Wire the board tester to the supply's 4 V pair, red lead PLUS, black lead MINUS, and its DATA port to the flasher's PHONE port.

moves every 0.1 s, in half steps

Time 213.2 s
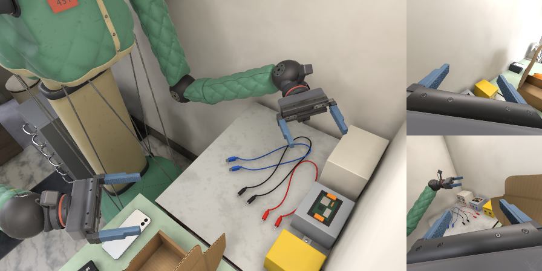C548 R456629321598510514514501401110e304674373 L555630356513507401402518489110e463687482

R500496503 L500498503
B497496502
B490487508
B482475516
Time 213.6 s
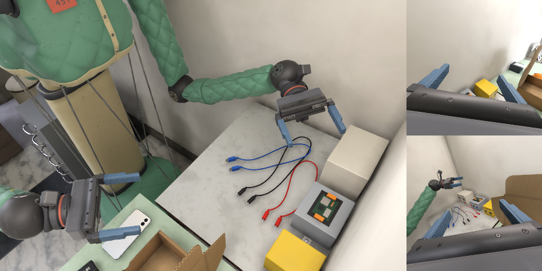C548 R456629322598511515515501401110e302674372 L553631358514507401402517487110e461687482

B474463523
B469456527
B465451530
R498500499 L498498499 B466452530
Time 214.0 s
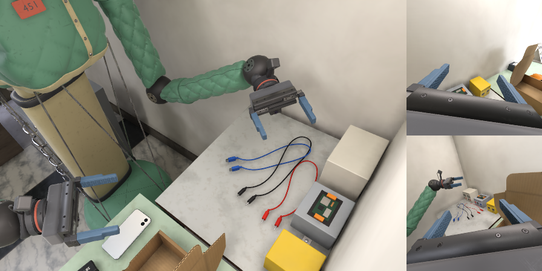C548 R445628322597510522522501402110e288674361 L540629365521507402404518481110e439687482

B470458526
B478469519
B485480512
hold
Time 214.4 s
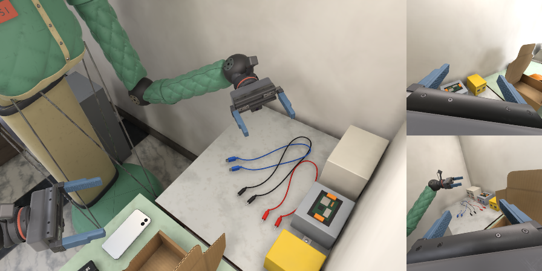C548 R437629320596510528528501404110e280675350 L529630369527507404405518475110e422686481

hold
hold
hold
hold
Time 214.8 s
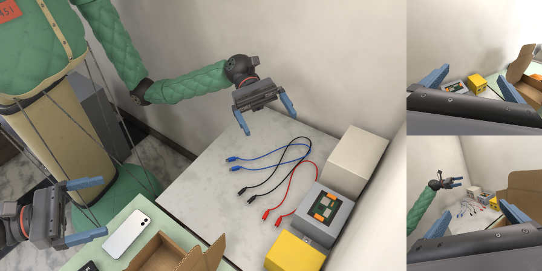C548 R438629321595511528528501404110e279674350 L530630370527507404405518475110e421687481

hold
hold
hold
hold
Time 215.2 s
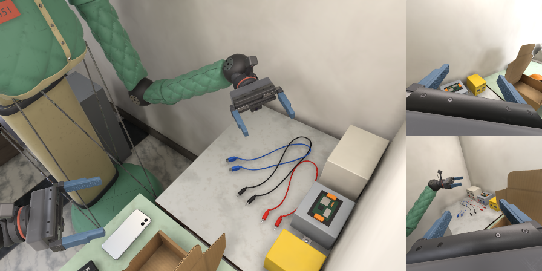C548 R437629321596510528528501404110e279674350 L529630370527507404405518475110e421687481

hold
L488496503500506497460
L472492501499512494460
L449488502497522488460
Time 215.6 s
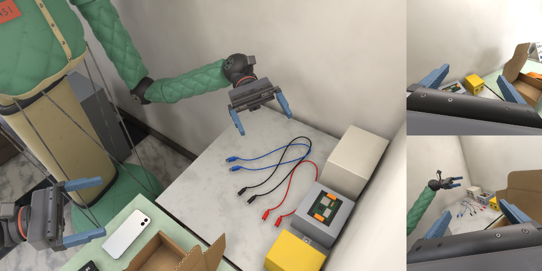C548 R437629321596510528528501404110e279674350 L526629370522506403404520480110e422687483

L428482504495532479500
L414476511491540471500
L413470518488542466500
L413464523483540463460e511498536
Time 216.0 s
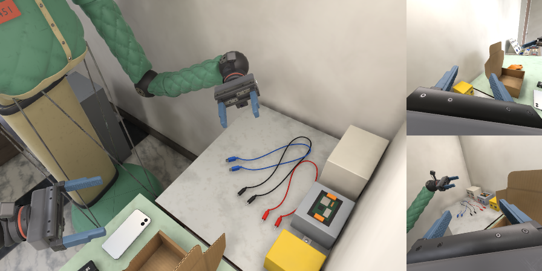C548 R437629321596510528528501404110e279674350 L509624372495499400409540504061e425686494

L421462529480534460460
L435462531475528459471
L442462534474522458500
L451460536472518457500
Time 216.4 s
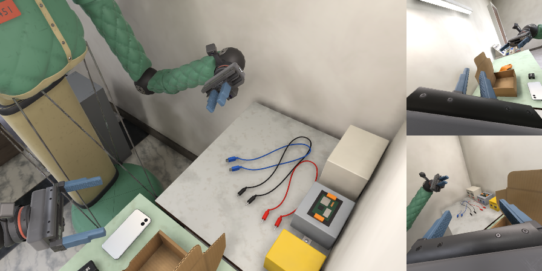C548 R437629321596510528528501404110e279674350 L495617378475487404426566510024e424687499

R499496504500500500460 L460460538470512456500e489504492
R502492507507498498460 L468462536470508456500e485504484
R508486513516496492460 L473462537469502455500
R515472521532494484460 L480462537467498453500
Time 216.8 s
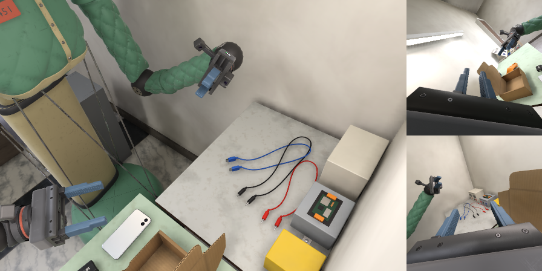C548 R438627322595504530530508405070e280675352 L489609385466476409452587496024e421687497

R521458528546492474460 L485464537467494453500
R528442526558490468460e585548577 L495466534467488453500
R533430519566488464479e606552588 L499468532467484453500
R537418510571486461500e622548590 L504470528468478452500
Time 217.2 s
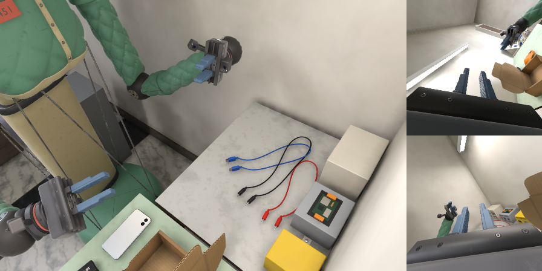C548 R444615326590469532542538418026e295684367 L488603391464468412485595471024e416688493

R539414501573486462500e632538587 L509472524470474453500
R546410492573484465500e640526576 L513474522473472453500
R557408487574482467500e647518564 L516476522474470451500
R571408488569478474500e643508538 L520478520477466451500
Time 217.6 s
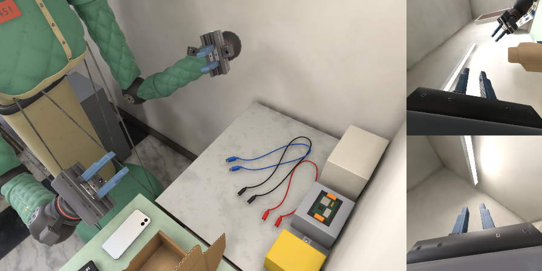C548 R455597324575436516563561452026e322690383 L491598395470462412524586455024e412689486

R582412493564476480500e631498517 L524480515481464451500
R592416500558476488500 L527482515484460451500
R594430510550474497500 L529486511487460451500
R597438524541474505500 L530490510490458450500e491498468
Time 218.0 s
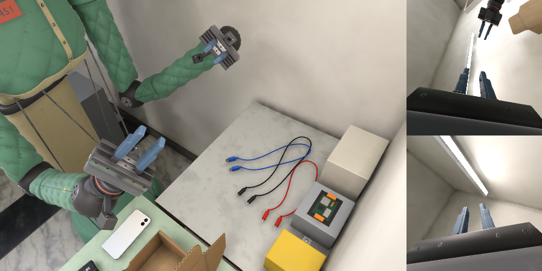C548 R475581325568427502573568491026e345689382 L498596398482461410564565459024e410689481

R601444535534474511500 L531490508491458448500e492498467
R600454544525476516500 L530494507495462456500
R596462551520476520500 L525496506497466463500
R584474552513480522500 L519498504500476473500
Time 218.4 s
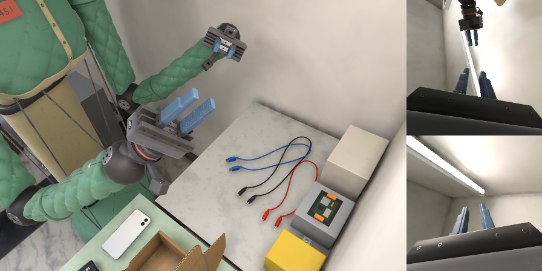C548 R497572335576435502564575517026e353683354 L504595399494462408589540478024e408688476

R570486549509484522500 L510498503500484483500
R553494539504488518500 L505498504500492490500
R527498525
R507500510498498506500 L499496504
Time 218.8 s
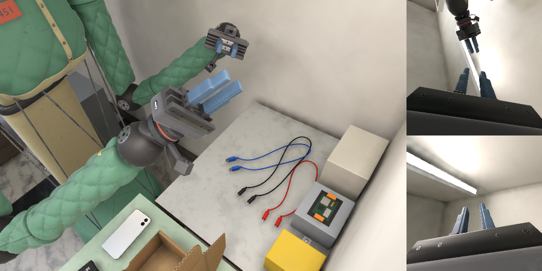C548 R506571341581442505555580524026e355668323 L505595399497462407592534483024e407688476

hold
hold
R498498503
hold
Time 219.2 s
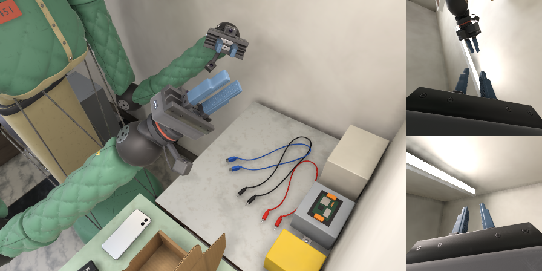C548 R506571341582443506554580524026e354666320 L505595399497462407592535483024e407688476

R496496505
R496494505 L498496503
hold
hold
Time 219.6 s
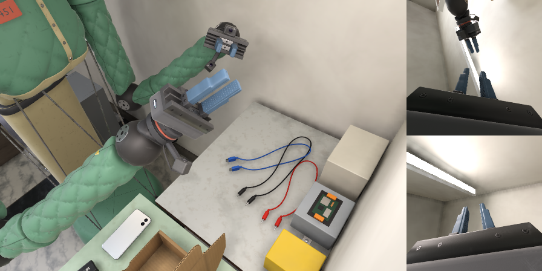C548 R505571341582443506554581524026e354666319 L505595399497462407592535482024e407688476

hold
R530500527500494510500e526464457 L505500504499494494500
R561504552501488523500e548416404 L509500504501490488500
R580514567499486532500e564384383 L519502504504480478500
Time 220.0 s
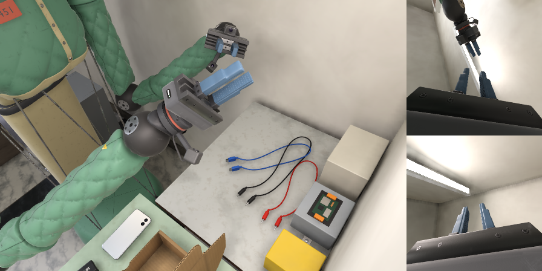C548 R513571347587451510545585527026e358659310 L507595400499463407595530487024e407688476

R584532572497486538500e569382399 L526504505505470466500
R577546574494488542500e571388421 L534506508508462456500
R572558571491490546500e572396436 L537508510512458449500
R566574566487492548500e571388441 L540512510516456447500
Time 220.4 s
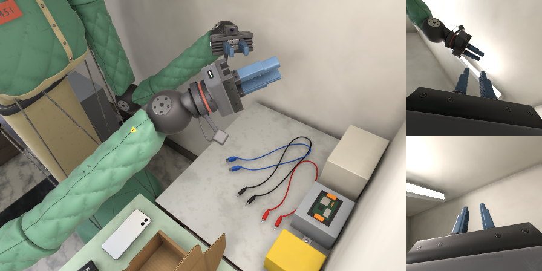C548 R529582361596478518517595526026e371638294 L514597400513468406599498515024e407688475

R562590558485494551500 L542516506522456444500
R552606544482498551500 L542522504527456443500e508498509
R545618533481500553500 L540526502530458443500e508500513
R533626522478502553500 L536530499534460443500e510502520
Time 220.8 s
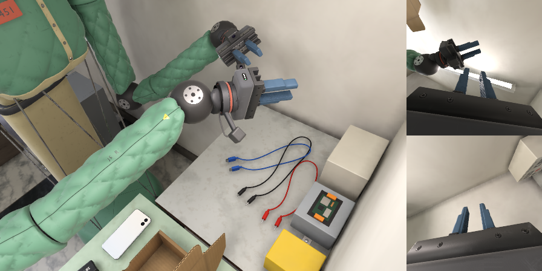C548 R540605369597515519482597514026e385615285 L523603400530477408581455538024e407688478

R523628509478504553500 L534534498540464445500e514502528
R514630498476506552500 L531540495544468448500e518502533
R507628490476506552500 L526546492547472450500e518500536
R500632483475508551500 L521554488553474452500e519500539
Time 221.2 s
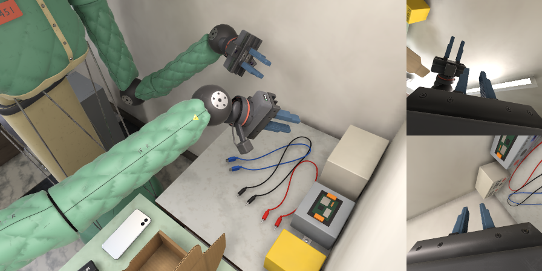C548 R543632368585551510448586500026e397598283 L529612399545492411548418531024e409689486

R492630477475508551500 L516560485559478454500e523498537
R485628469475510551500 L509568482562484459500e524498535
R482624464475512551500 L504576481566488461500e525498531
R475620459472512551500 L497582480567492467500e524496528
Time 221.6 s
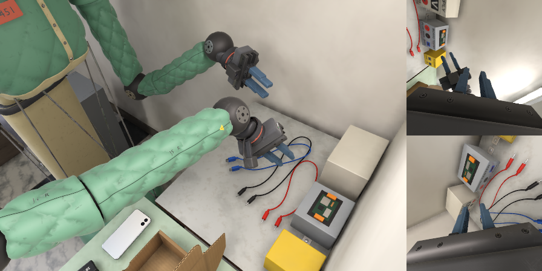C548 R541656362566575495425565492026e407590288 L532625395554513417522402499024e412689494

R470620453470512555500 L489590482570496472500e525496523
R469614447466516557500 L479596485574498480500e525494521
R470606446462518559500 L470602490575500486500e524494515
R480576456461520556500 L460604500576500491500e522496514
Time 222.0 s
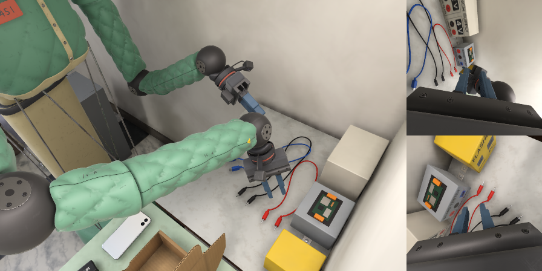C548 R535683350525591466403523490026e421589300 L527648392561548436506417444024e415688500

R492550467463520550500 L448608509577500497500e520498510
R503518485473516533500 L439598519573496502500e515498503
R507502498484510518500 L429592529572494506500e508498499
R503494502492504507500 L420582538568490508500e500498493
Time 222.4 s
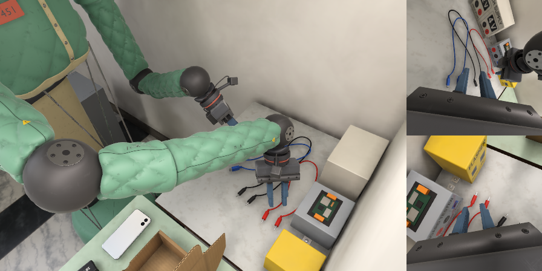C548 R536688347501587450400500498026e433590315 L514669396561574470509457410024e416688503

R499496502498502503500 L412576545564488510500e494500491
L414562546557484510500e492502491
L422546545548484508500e492502491
L442528534532488507500e493502490
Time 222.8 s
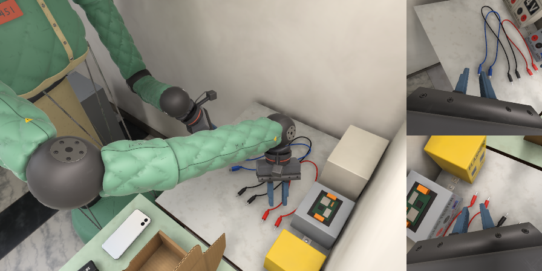C548 R536687347500586449400499499026e435590317 L500680405558581504519491402024e413689503

L463516523519492504500
R497496500 L482506511510496503500
hold
hold
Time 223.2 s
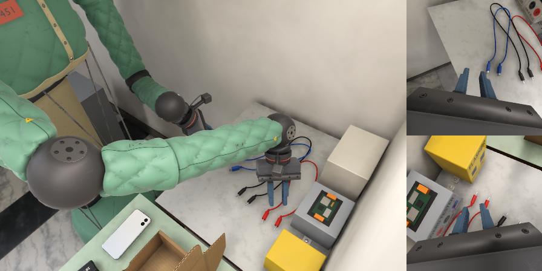C548 R536687347500586449400499499026e435590317 L495683408556582513523500403024e412689503

hold
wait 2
R496496499 L497498498
hold
R497496498 L497498498
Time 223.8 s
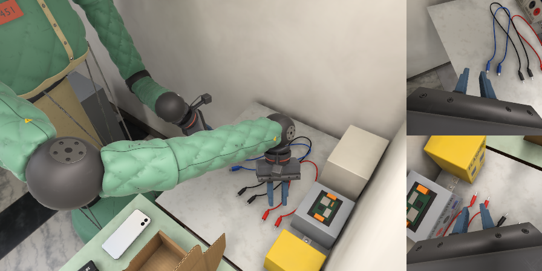C548 R536687347500586449400499499026e434590316 L495683408556582513523500403024e412689503

hold
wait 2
Re511492513
Re523464517
Re529448521
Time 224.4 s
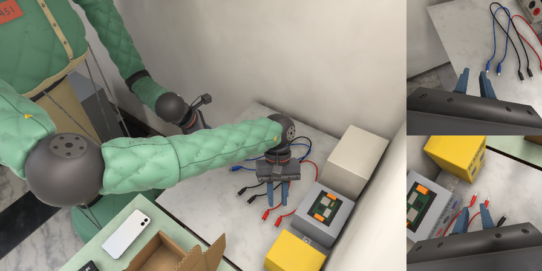C548 R536687347500586449400500499026e436586317 L495683407556582513523500403024e412689503

R499496502e531446525
Re530446530
Re531448535
Re527452535
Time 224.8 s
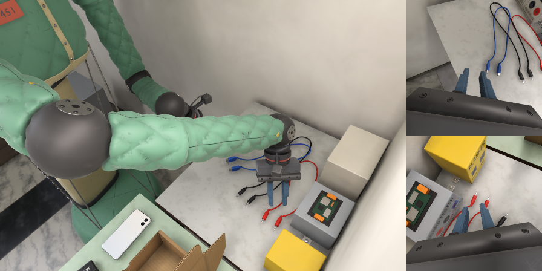C548 R536687347500586449400500499026e442573321 L495683408556582513523500403024e412689503

R496496499
hold
hold
hold
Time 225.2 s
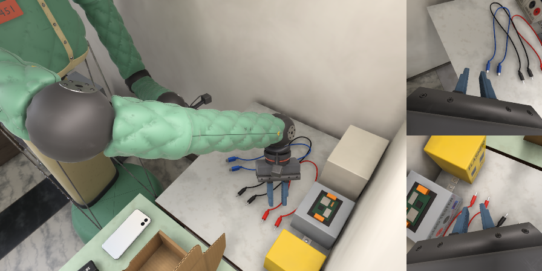C548 R536687347500586449400500499026e443569323 L495683407556582513523500403024e412688503

R498504496500500500504
R498512489
R498524479
R500534470
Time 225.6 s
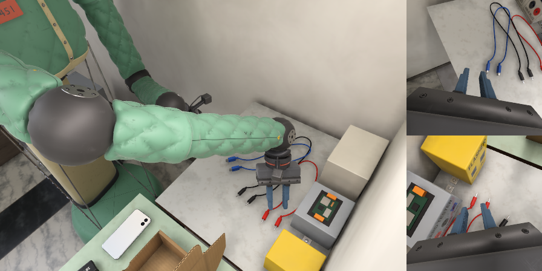C548 R536690345500586449400499499030e443571323 L495683408556582513523500403024e412688503

R500540470e494552505
R498538479500502497500e490564503
R498530486e492558504
R496520492e498542509
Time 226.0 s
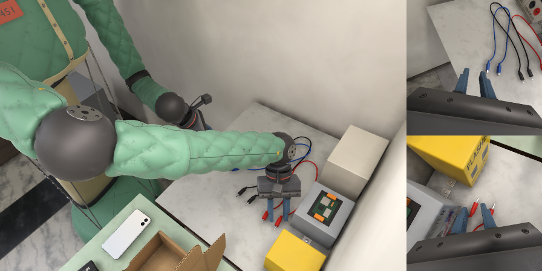C548 R536699340500586449400500500030e441580322 L495683407556582513523500403024e412689503

R498506496e503520512
hold
hold
hold
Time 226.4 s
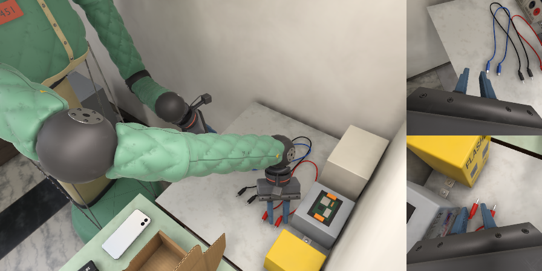C548 R537700339501586449400500500030e441581322 L495683408556582513523500403024e412689503

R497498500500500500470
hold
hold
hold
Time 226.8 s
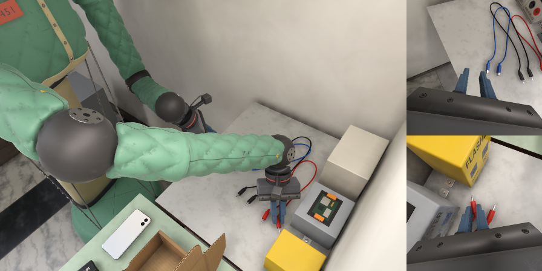C548 R537700339500586449400500500010e441581323 L495683408556582513523500403024e412689503

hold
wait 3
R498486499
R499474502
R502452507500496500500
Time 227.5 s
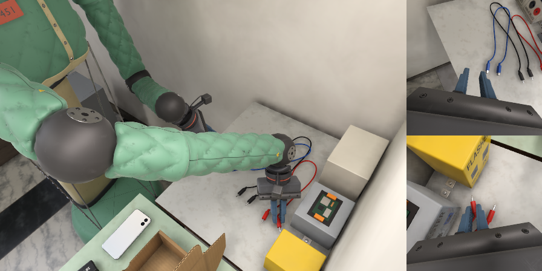C548 R537698340500586449400500500010e441580322 L495683407556582513523500403024e412689503

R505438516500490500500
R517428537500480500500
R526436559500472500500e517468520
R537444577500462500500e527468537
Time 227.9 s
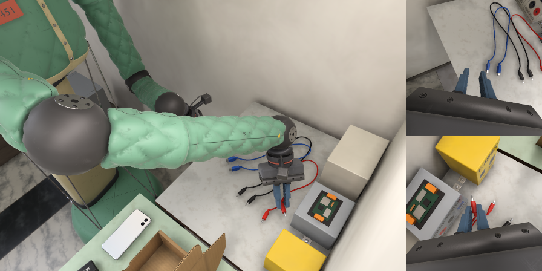C548 R540686347507586450401500487011e442571321 L495683407556582513523500403024e412689503

R544456589500454500500
R547468594500452500500
R547484602500448500500e530502554
R546498599500450500500
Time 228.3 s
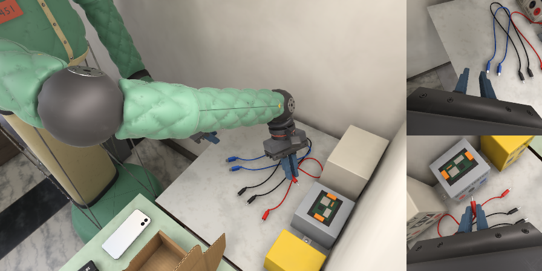C548 R550679366523586455411500454010e448566330 L495683408556582513523500403024e412688503

R547510594501450498500
R548524583501454498500
R551532562500460497500e520544557
R547540534501472498500
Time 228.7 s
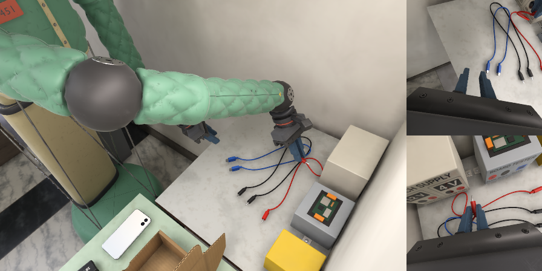C548 R559683382535586463428500430010e452571340 L495683408556582513523500403024e412689503

R544538505501484498500
R529530487
R517518487e497550518
R504506491
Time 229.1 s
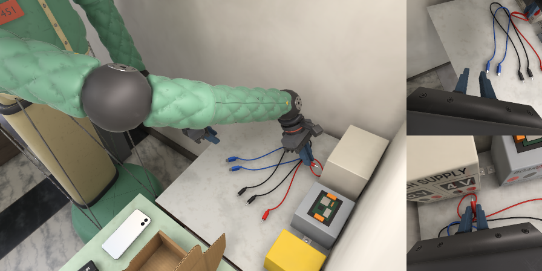C548 R568691383539586468436500423010e453579345 L495683407556582513523500403024e412689503

hold
hold
hold
R498496499
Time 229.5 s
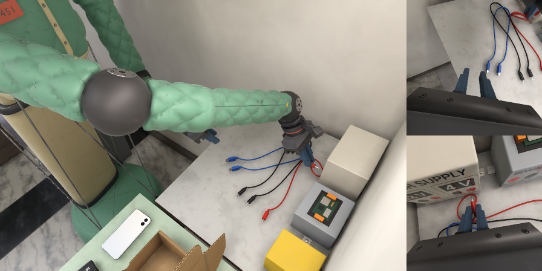C548 R568691383539586467436500423010e452580345 L495683408556582513523500403024e412689503

R500496497
R502498494
R502498494
R502498494
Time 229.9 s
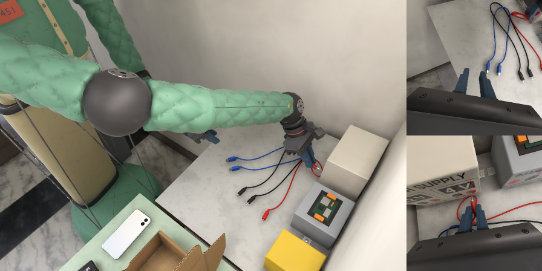C548 R569692382539586467436500424010e452580345 L495683408556582513523500403024e412689503

R504498495499500502500
R504498495
R505496494
R504496491
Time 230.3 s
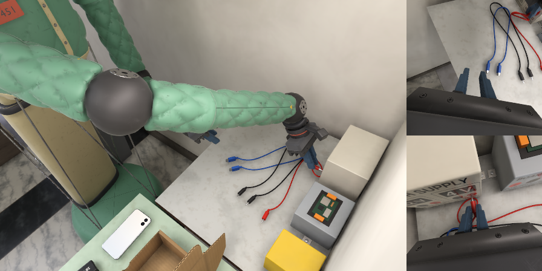C548 R571692381538586467435499424010e453581346 L495683408556582513523500403024e412689503

R503496492
R504496491
R508496489
R507496490
